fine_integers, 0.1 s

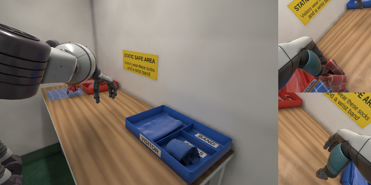R 588 -193 129, -1 0 -100, 97 26 -1, 79, tips 22 8 153, 30 107 154, 5 107 155. L 532 240 175, -1 0 -100, -92 40 1, 0, tips 20 -46 154, 29 -62 155, 5 -59 153. Base. Camera 262 -967 477, 56 75 -36, 80 -59 1
58779,-19307,12923,-19093,-24817,112,7861,2152,818,15334,3005,10708,15449,538,10729,15479,53222,23986,17487,17168,-26236,-50,0,2032,-4565,15363,2871,-6174,15455,542,-5866,15335,0,0,0

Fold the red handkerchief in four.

58780,-19308,12918,-19089,-24814,103,7869,2162,830,15337,3001,10729,15449,540,10750,15482,54162,20787,17587,16319,-26683,10,5,2517,-7931,13987,2864,-3929,14479,665,-5088,14890,-5,-6,2
